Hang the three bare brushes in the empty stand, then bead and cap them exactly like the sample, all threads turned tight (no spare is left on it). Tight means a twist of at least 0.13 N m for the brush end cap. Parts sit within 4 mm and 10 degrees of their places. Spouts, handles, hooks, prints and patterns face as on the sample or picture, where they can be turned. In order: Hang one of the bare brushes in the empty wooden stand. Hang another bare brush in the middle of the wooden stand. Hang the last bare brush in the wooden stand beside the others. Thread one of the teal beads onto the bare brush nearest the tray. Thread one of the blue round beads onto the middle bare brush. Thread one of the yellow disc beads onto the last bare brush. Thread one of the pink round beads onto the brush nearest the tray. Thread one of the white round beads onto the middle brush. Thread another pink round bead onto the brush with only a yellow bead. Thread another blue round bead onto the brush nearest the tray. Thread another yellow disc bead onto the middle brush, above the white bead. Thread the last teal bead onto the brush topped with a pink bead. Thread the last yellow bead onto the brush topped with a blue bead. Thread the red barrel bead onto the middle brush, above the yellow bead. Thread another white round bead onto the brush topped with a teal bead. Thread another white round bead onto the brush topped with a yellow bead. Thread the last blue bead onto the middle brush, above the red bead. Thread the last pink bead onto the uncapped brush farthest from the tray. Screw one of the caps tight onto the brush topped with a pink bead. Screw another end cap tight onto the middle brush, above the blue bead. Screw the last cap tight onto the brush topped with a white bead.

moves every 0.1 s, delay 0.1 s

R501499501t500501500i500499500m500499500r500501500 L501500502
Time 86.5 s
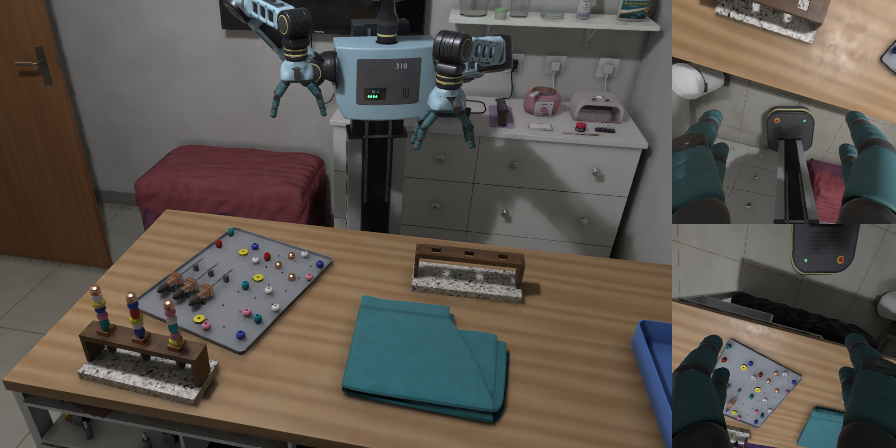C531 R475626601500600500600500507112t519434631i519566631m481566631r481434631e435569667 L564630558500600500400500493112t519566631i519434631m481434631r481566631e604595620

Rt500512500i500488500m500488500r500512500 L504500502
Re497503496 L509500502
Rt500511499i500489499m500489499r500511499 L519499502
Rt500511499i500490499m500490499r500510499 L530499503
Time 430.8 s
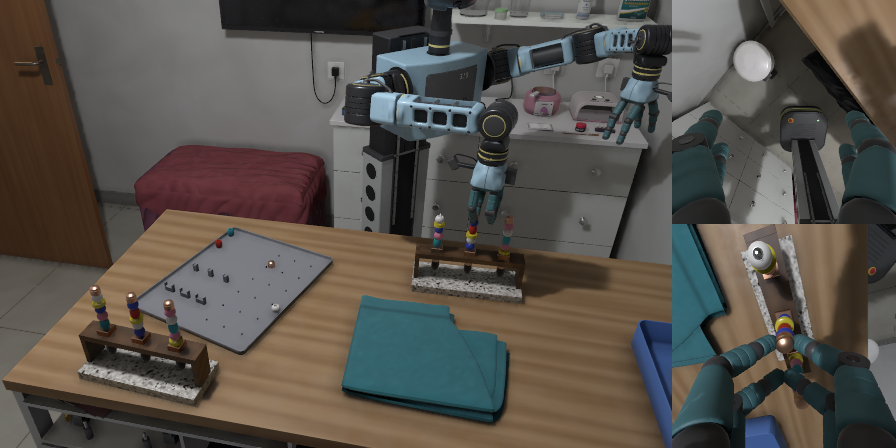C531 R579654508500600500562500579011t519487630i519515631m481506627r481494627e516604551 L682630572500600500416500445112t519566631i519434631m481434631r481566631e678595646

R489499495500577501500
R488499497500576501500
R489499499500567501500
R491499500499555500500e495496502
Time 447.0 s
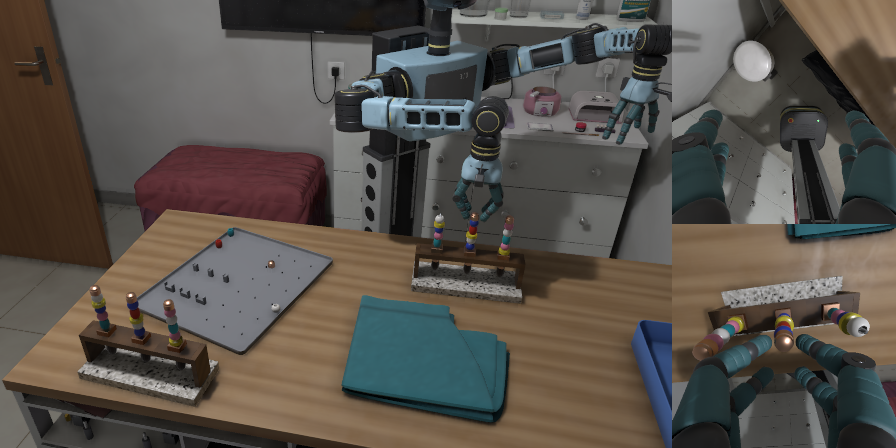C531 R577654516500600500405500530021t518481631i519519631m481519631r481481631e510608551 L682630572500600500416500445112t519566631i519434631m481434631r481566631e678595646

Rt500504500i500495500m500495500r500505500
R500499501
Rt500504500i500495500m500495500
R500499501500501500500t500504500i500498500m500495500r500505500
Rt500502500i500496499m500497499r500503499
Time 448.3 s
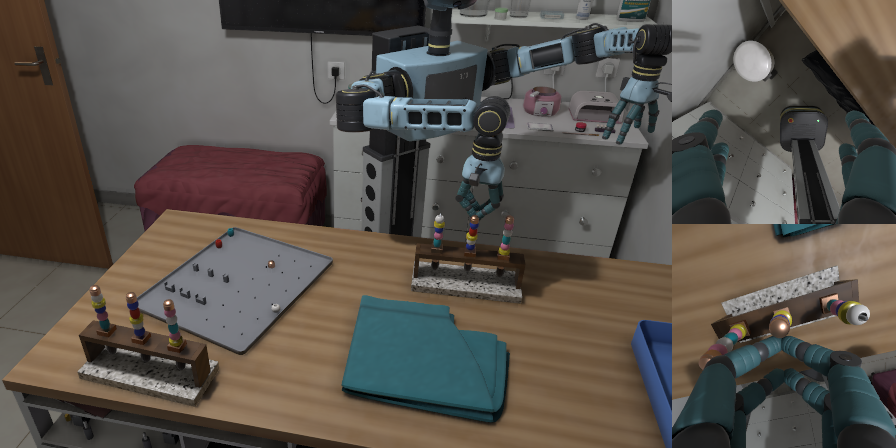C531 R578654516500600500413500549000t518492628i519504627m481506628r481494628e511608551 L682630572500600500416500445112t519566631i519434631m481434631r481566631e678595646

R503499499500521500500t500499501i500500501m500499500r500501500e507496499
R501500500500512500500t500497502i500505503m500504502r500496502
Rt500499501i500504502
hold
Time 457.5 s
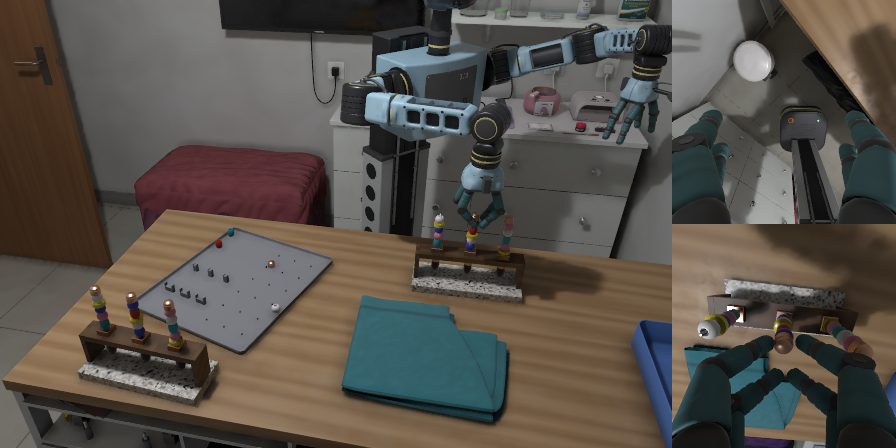C531 R576654506500600501600500495019t518484630i519518631m481511628r481492628e514604551 L682630572500600500416500445112t519566631i519434631m481434631r481566631e678595646

R509500505500438500500
R510499507500430500500
R509499509500426500500
R508499510500424500500
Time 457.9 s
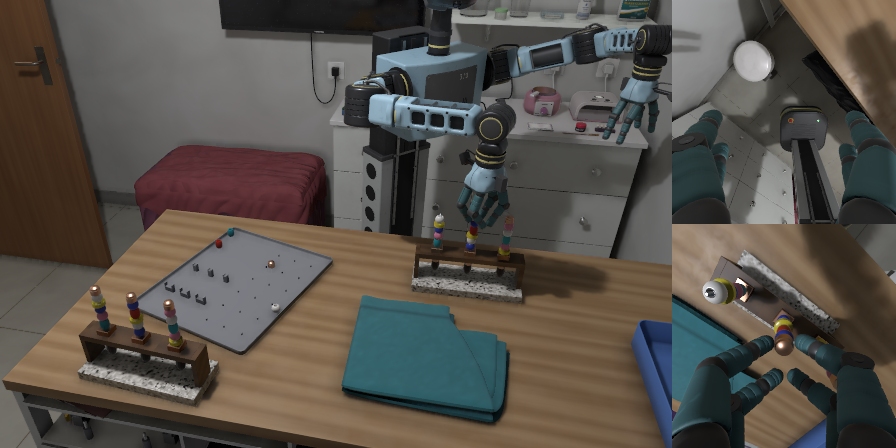C531 R579654508500600501580500560018t518483630i519518631m481511628r481492628e516606551 L682630572500600500416500445112t519566631i519434631m481434631r481566631e678595646

R506499512500424499500e501500500
R504499513500424499500
R501499513500424499500
R498499513500424500500
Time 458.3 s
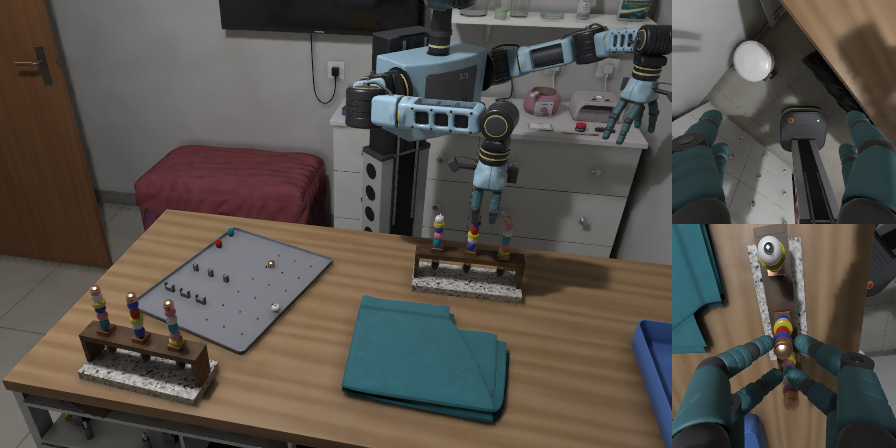C531 R581654511500600500511500599018t518483630i519518631m481511628r481492628e515606551 L682630572500600500416500445112t519566631i519434631m481434631r481566631e678595646

R496500513500424500500
R494499512500424500500
R492499510500424500500
R490499508500424500500m500502501r500495501e490501502
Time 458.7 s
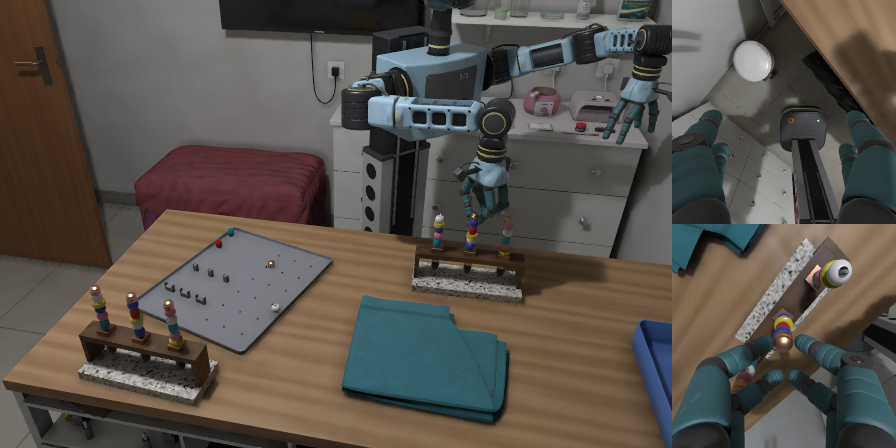C531 R580654514500600500435500576018t518483630i519518631m481511628r481492628e512607551 L682630572500600500416500445112t519566631i519434631m481434631r481566631e678595646

R489500506500424500500t500499500i500501500m500504501r500493501
R488500504500424500500m500505502r500493502
R488499502500423500500t500499501m500505502r500495502
R488499499500423500500t500499501m500504502r500496502
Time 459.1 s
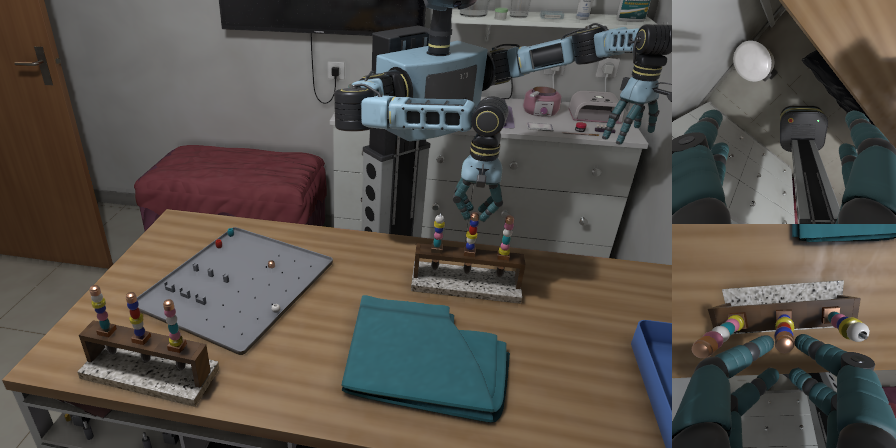C531 R577655516500600500401500515019t518483630i519518631m481514629r481486629e509608552 L682630572500600500416500445112t519566631i519434631m481434631r481566631e678595646

R488499497501423500500m500503501r500497501
R490499495500424500500
R491499493500424500500e499501500
R493500492500424500500m500501500r500499500e500501500
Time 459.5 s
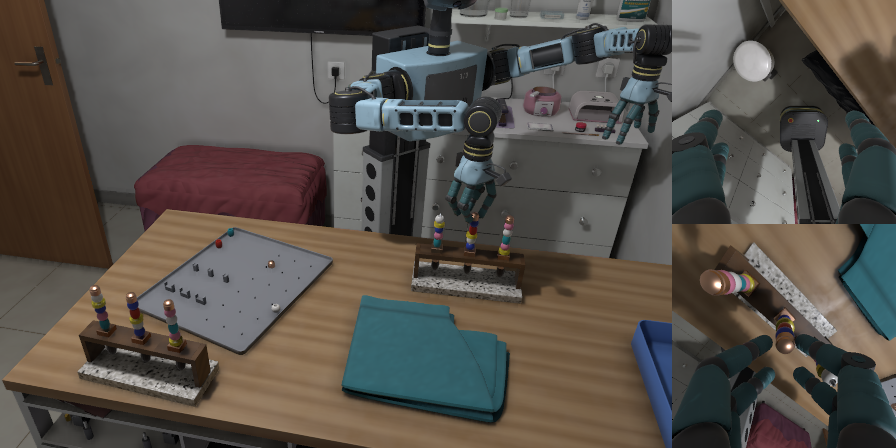C531 R573654514500600500429500430021t518482631i519518631m481518631r481482631e506610552 L682630572500600500416500445112t519566631i519434631m481434631r481566631e678595646

R495499490500424500500e504500499
R498500490500424500500e508501497
R500499490500425500500e509501497
R502499491500434500500
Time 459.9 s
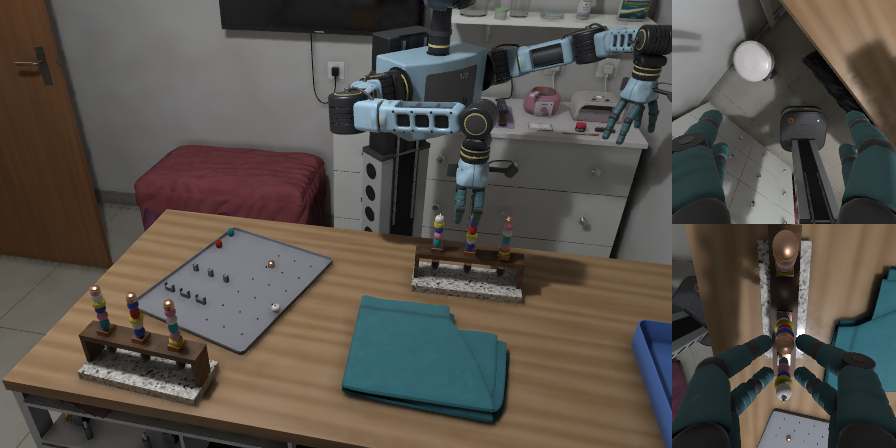C531 R571655511500600500503500400021t518482631i519518631m481518631r481482631e507610552 L682630572500600500416500445112t519566631i519434631m481434631r481566631e678595646

R502499493500446500500
R502499496500464500500
hold
hold
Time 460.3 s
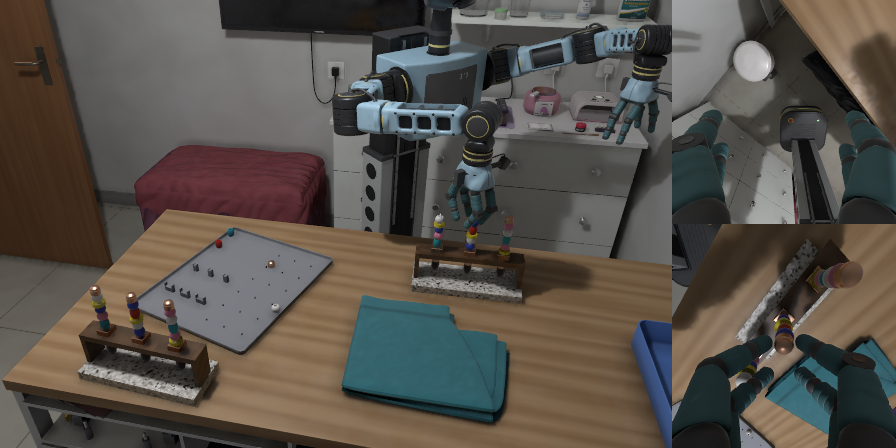C531 R572654509500600500553500415021t518482631i519518631m481518631r481482631e509610551 L682630572500600500416500445112t519566631i519434631m481434631r481566631e678595646

hold
hold
hold
Rt501505500i500495500m500496500r500505500
R499500501
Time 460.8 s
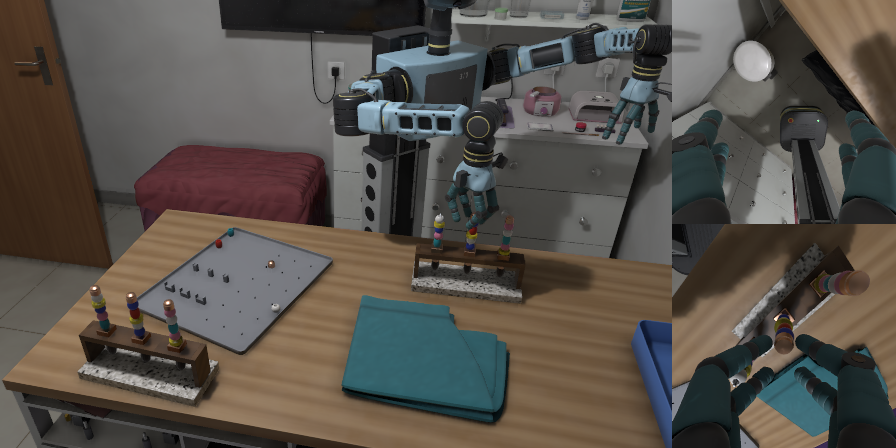C531 R572654508500600500559500419020t518482631i519518631m481518631r481482631e509610551 L682630572500600500416500445112t519566631i519434631m481434631r481566631e678595646

Rt500505500i500495500
R499500501500501500500t500501500i500499500m500496500r500505500
R499499501500502500500i500500499m500496501
R499499502500504500500
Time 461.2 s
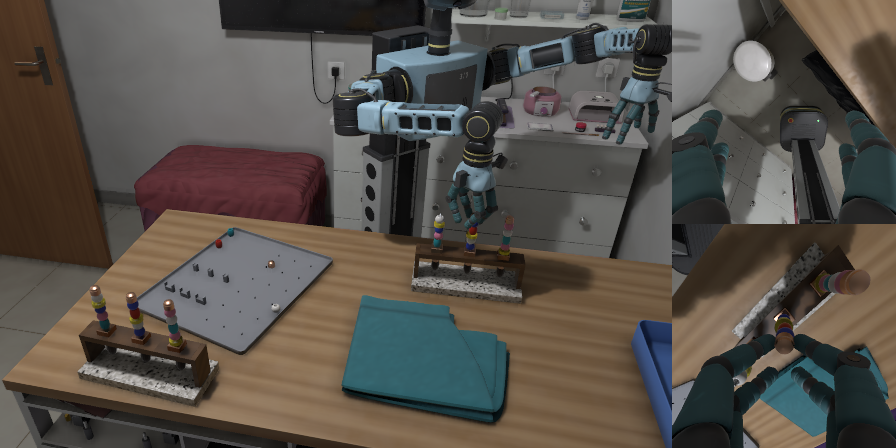C531 R572654508500600500558500419014t519485632i519516631m481514631r481487631e509610551 L682630572500600500416500445112t519566631i519434631m481434631r481566631e678595646

R499499503500511500500t500513495i500482493m500486494r500515493
R498499504499520500500t500523488i500466481m500471481r500529481
R498499506499530500500t500529482i500458470m500465471r500536471
R497499507500538500500t500527483i500460472m500470476r500530476
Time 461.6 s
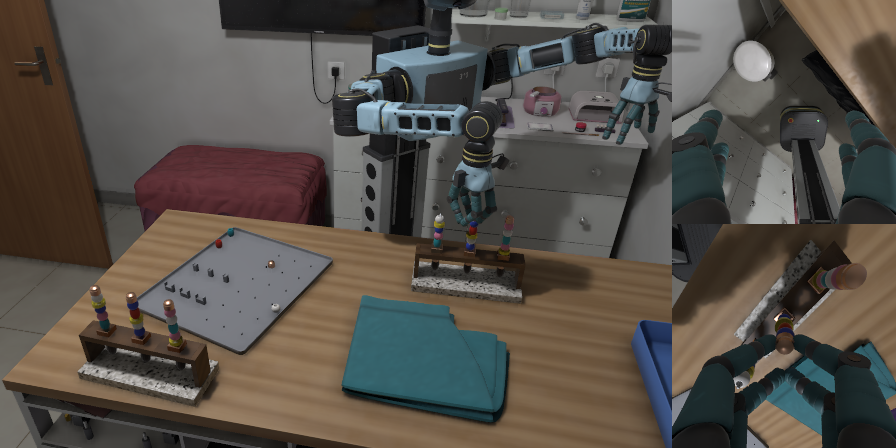C531 R572655509500600500547500412010t518488630i519514631m481506628r481496628e508610552 L682630572500600500416500445112t519566631i519434631m481434631r481566631e678595646

R500499501500498500500i500459471
hold
Rt501519489i500469477m500469476r500531476
hold
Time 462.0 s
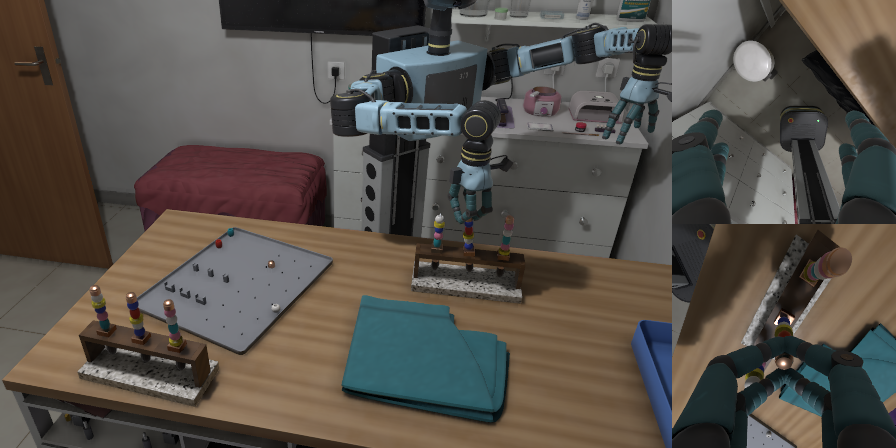C531 R571654509500600500541500409000t518496626i519505627m481505628r481496628e508611551 L682630572500600500416500445112t519566631i519434631m481434631r481566631e678595646

hold
hold
R500499502500499500500t500514492i500476484m500476483r500524483
Rt500499499i500495496m500494495r500505496
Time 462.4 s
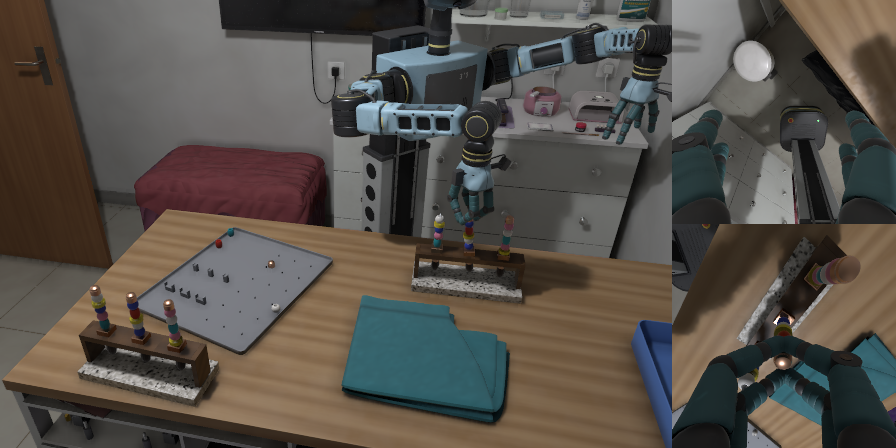C531 R572654509500600500545500411000t519495627i519505627m481505628r481496628e508611551 L682630572500600500416500445112t519566631i519434631m481434631r481566631e678595646

Rt500486503i500513502m500512502r500487502
R500500501500499500500t500484504i500517504m500516503r500482504
hold
Rt500495501i500508502m500508502r500491502
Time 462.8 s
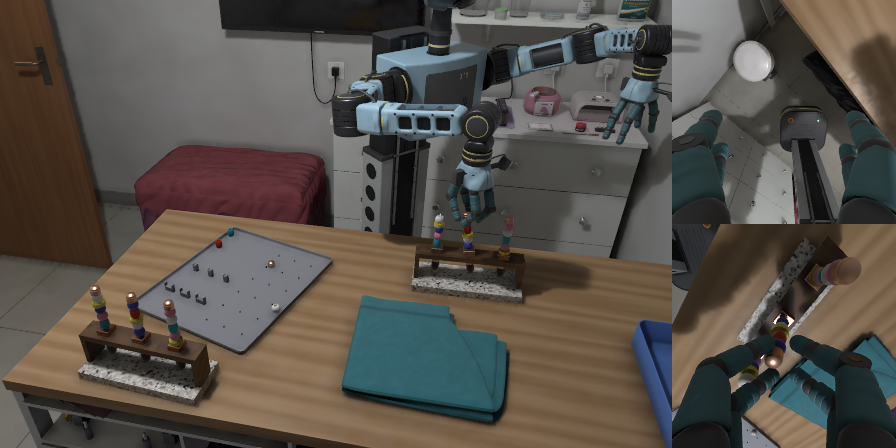C531 R572655509500600500546500411018t519482630i519516630m481516630r481484630e508611551 L682630572500600500416500445112t519566631i519434631m481434631r481566631e678595646

R500499501500499500500t500499500r500497500
R500499501500498500500
R500499501500497500500m500499500r500501500
R500499501499494500500t500501500i500499500
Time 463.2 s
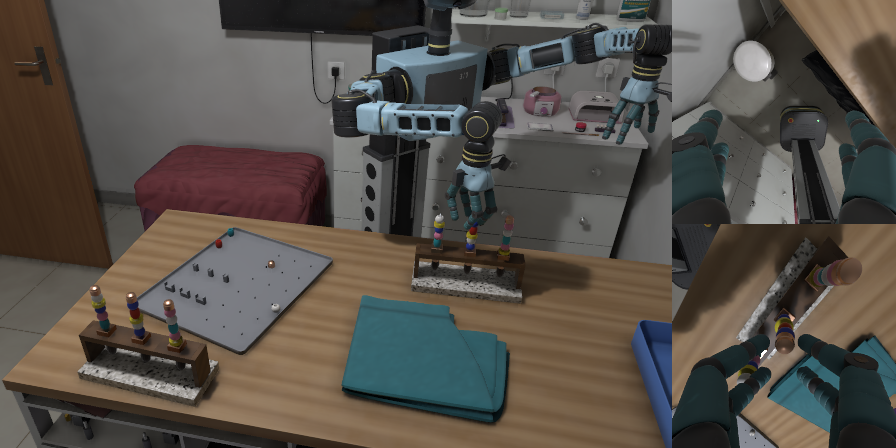C531 R572655509500600500547500412025t519479631i519521631m481521631r481479631e509611551 L682630572500600500416500445112t519566631i519434631m481434631r481566631e678595646

R500499501499492500500
R500499501500491500500
R501499500500491500500i500499500r500501500
hold
